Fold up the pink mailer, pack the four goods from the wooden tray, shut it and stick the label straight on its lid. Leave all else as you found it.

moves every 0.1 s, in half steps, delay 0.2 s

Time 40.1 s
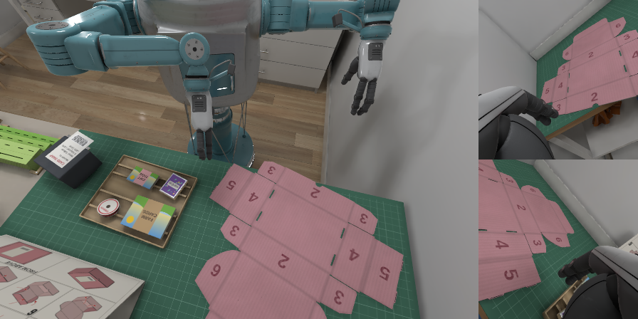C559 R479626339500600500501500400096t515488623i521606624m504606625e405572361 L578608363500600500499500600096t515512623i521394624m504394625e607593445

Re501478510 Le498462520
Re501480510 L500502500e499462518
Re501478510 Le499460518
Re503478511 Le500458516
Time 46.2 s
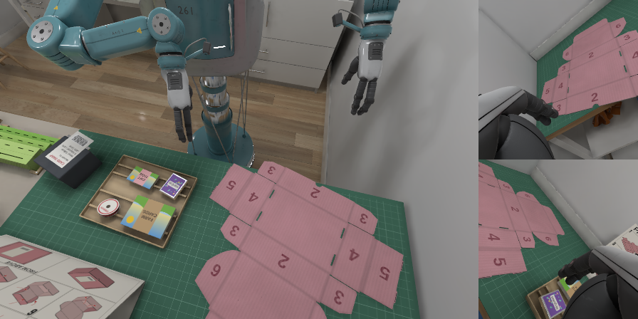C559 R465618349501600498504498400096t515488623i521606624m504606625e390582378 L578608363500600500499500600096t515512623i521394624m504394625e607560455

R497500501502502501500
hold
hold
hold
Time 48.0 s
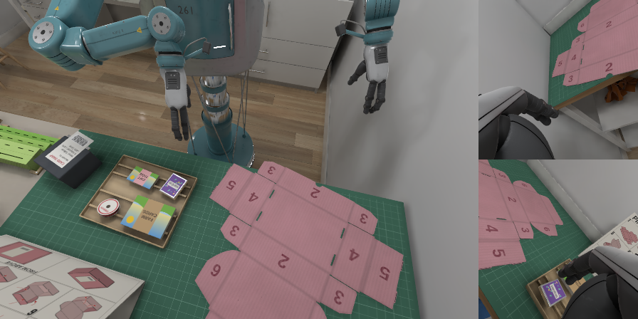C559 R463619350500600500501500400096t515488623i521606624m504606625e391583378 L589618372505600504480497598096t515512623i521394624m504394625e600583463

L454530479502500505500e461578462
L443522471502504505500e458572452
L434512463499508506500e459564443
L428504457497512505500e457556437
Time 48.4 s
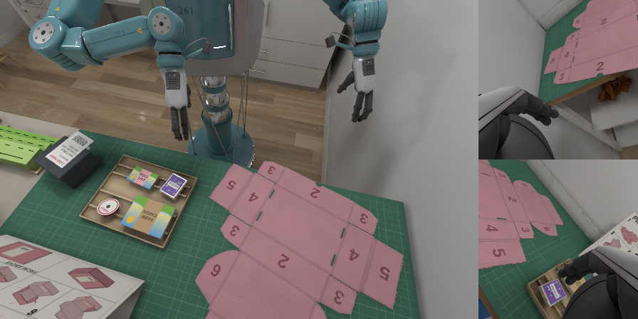C559 R463619350500600500501500400096t515488623i521606624m504606625e391583378 L580624368501600506480495598096t515512623i521394624m504394625e592599455

L426496456496512503500e457546433
L429488458497512501500e459536434
L434484463496512500500e463528438
L439480466495512502500e467520445
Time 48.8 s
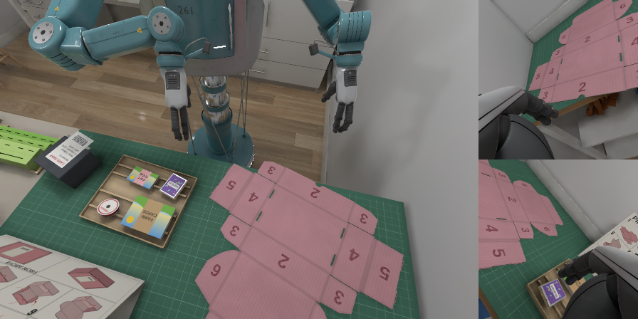C559 R463619350500600500501500400096t515488623i521606624m504606625e391583378 L564624359499600504489496599096t515512623i521394624m504394625e583609441

L448480473496512500500e472514452
L459482479496510500500e478508462
L472488484e485506473
L484492491498502499500e491502483
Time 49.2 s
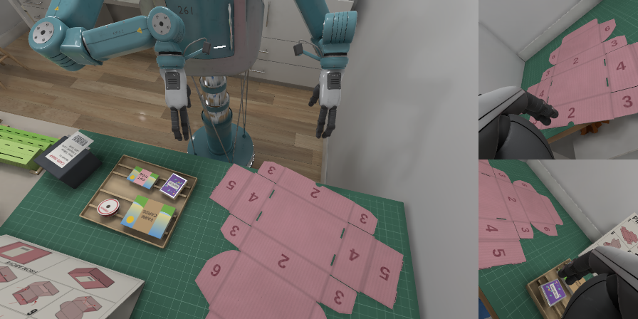C559 R463619350500600500501500400096t515488623i521606624m504606625e391583378 L553620352500600501497499600096t515512623i521394624m504394625e577613431

L495496497500502500500
hold
hold
B500501500
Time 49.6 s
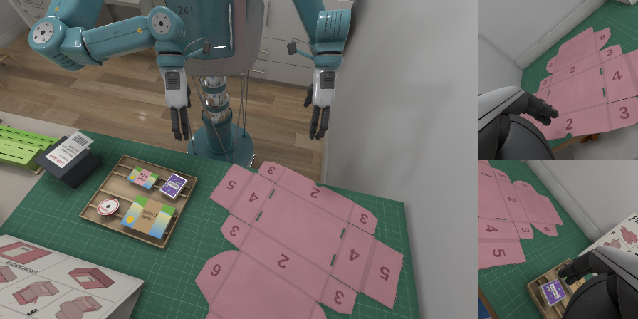C559 R463619350500600500501500400096t515488623i521606624m504606625e391583378 L551619351500600500499500600096t515512623i521394624m504394625e575613428

B504506498
B511515496
B518527493
B524537490
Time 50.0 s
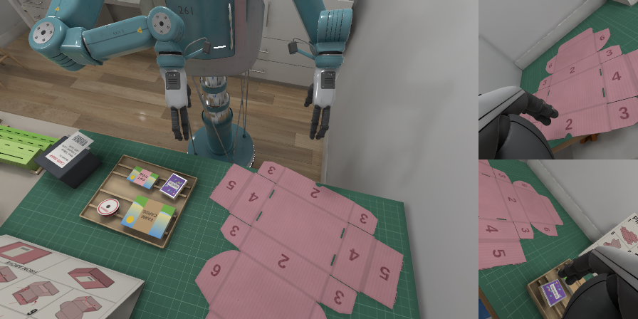C559 R464619349500600500501500400096t515488623i521606624m504606625e393583376 L552618350500600500499500600096t515512623i521394624m504394625e578613426

B529544488
B532548487
B534550486
B534550486
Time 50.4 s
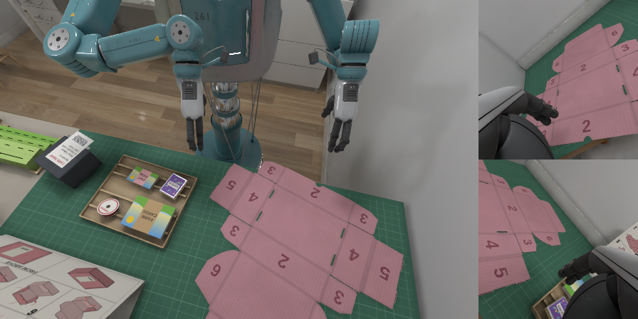C559 R478619338500600500497500400096t515488623i521606624m504606625e409583367 L566619336500600500502500600096t515512623i521394624m504394625e596613410

B531547487
B527541489
B522533491
B516523493
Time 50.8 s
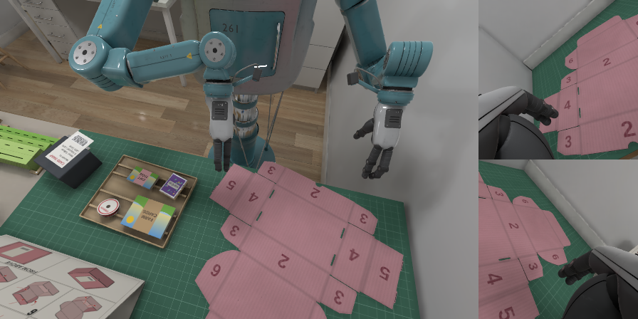C559 R496619323500600500493500400096t515488623i521606624m504606625e427583356 L583619318500600500507500600096t515512623i521394624m504394625e615613391

B509513496
hold
hold
hold
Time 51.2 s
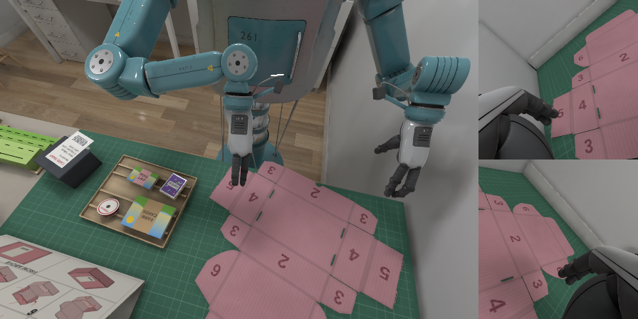C559 R502619317500600500491500400096t515488623i521606624m504606625e432583352 L590619310500600500508500600096t515512623i521394624m504394625e621613384

hold
L501502498
hold
hold
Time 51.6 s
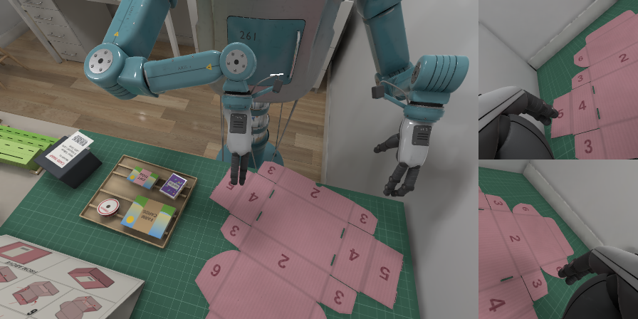C559 R502619317500600500492500400096t515488623i521606624m504606625e432583352 L589619310500600500508500600096t515512623i521394624m504394625e621613385

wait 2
L501500498
L502500492
L507502479499498502500
L512504463499496502500e484504480
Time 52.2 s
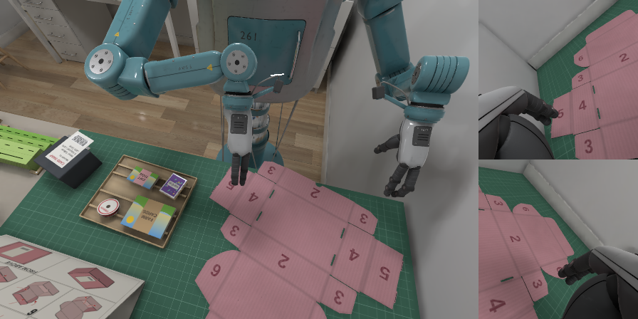C559 R502619317500600500492500400096t515488623i521606624m504606625e432583352 L589619310500600500508500600096t515512623i521394624m504394625e621613384

L514506446499496502500e474506469
L515510435499494502500e469502462
L519512426499494502500e467498456
L517514420499496502500e462496449
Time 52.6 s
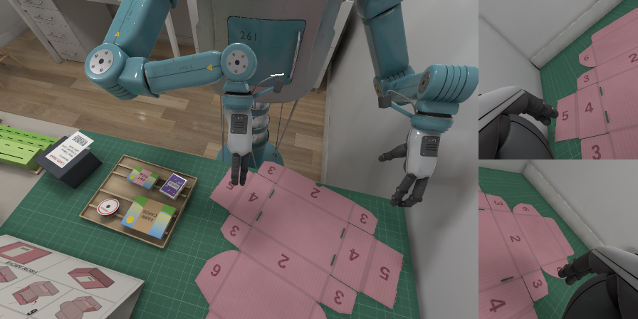C559 R502619317500600500491500400096t515488623i521606624m504606625e432583352 L592620301498600500506500600096t515512623i521394624m504394625e616613378

L513516416501498503500e456492443
L505518413502500501500e453484440
L497520416503502499500e452478439
L487520421504506500500e451476440
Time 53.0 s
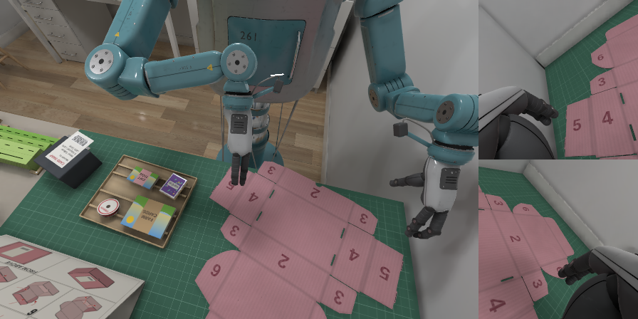C559 R502619317500600500491500400096t515488623i521606624m504606625e432583352 L595624281496600501503499600096t515512623i521394624m504394625e607611366

L478520428504508500500e450472442
L472518436504510497500e451468448
L467516445505512496500e456466452
L464512454505514496500e461466460
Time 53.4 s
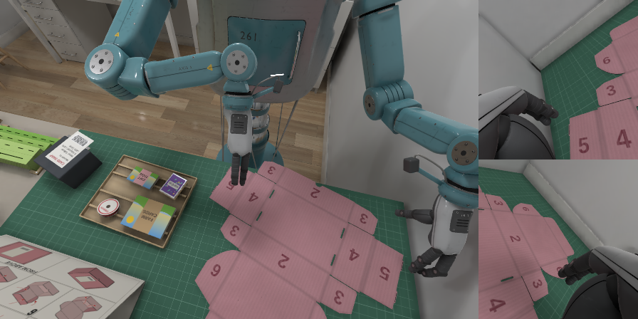C559 R502619317500600500492500400096t515488623i521606624m504606625e432583352 L590628266497600506509494599096t515512623i521394624m504394625e597605353

L465510464503512495500e466468467
L467506473503510495500e471472474
L474504481502510497500e477478480
L484502489501508498500
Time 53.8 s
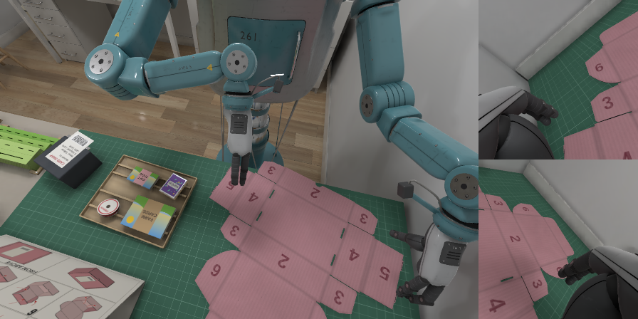C559 R502619317500600500492500400096t515488623i521606624m504606625e432583352 L583630258501600510517490598096t515512623i521394624m504394625e589597346

L492500493
hold
L500500500
hold
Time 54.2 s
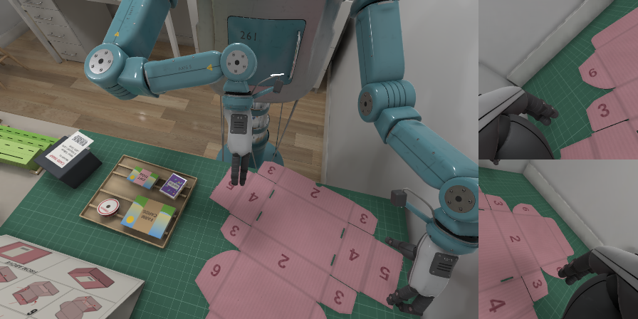C559 R502619317500600500492500400096t515488623i521606624m504606625e432583352 L581630256502599510521490597096t515512623i521394624m504394625e587595344

hold
B501500496
B506502484
B511504471
B512504467
B509503476
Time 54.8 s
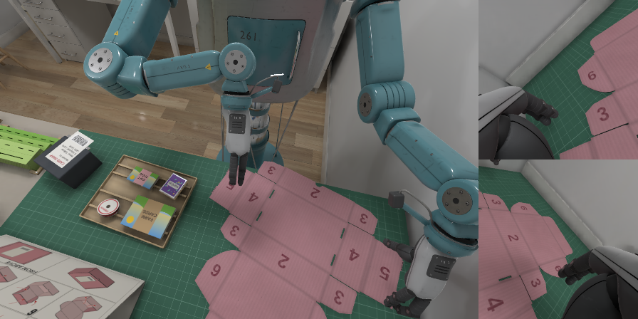C559 R498619316500600500487500401096t515488623i521606624m504606625e429583354 L574630251502599510525490596096t515512623i521394624m504394625e584595339

hold
hold
hold
hold
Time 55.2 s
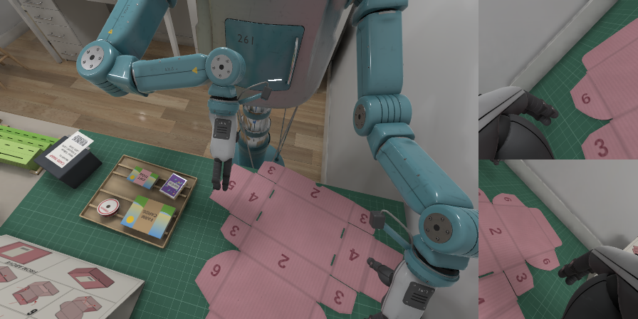C559 R493619314500600500483500402096t515488623i521606624m504606625e427583355 L567630246503599510529490595096t515512623i521394624m504394625e581595333

hold
hold
hold
R500508496500504500500t500505501i500495501m500495500 L504506500t500496501i500505501m500505500
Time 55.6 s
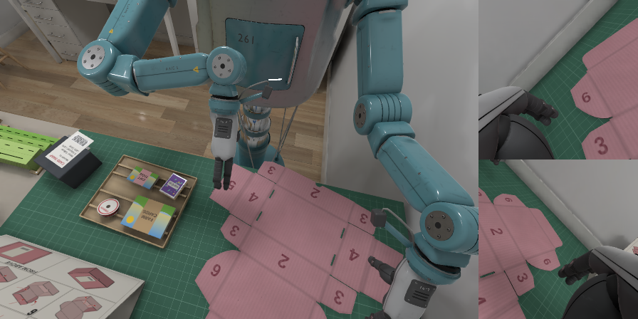C559 R494619314500600500483500402096t515488623i521606624m504606625e427583355 L567630247503599510529490595096t515512623i521394624m504394625e581595334

R498520492503508499500t500510501i500490501m500489500 L510512499500498500500t500490501i500510501m500511500e512502502
R496530486503512499500t500511501i500487501m500488500 L514520499500496500500t500489501i500513501m500512500e521502503
R496536482504514497500t500513500i500488500m500488500 L517524498500496500500t500487500i500512500m500512500
R496542479504516497500t500512500i500489500m500488500 L523528497500496500500t500488500i500511500m500512500
